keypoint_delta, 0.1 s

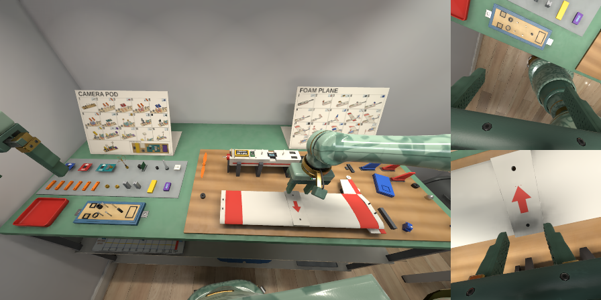R 248 466 258, 0 100 0, -100 0 3, 50. L -379 235 165, 0 100 0, 99 0 14, 110. Base. Head -8 46. Camera 565, 0 72 69, 100 0 0

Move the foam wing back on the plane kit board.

R499501500501500500501500501 L500500500 B500500500
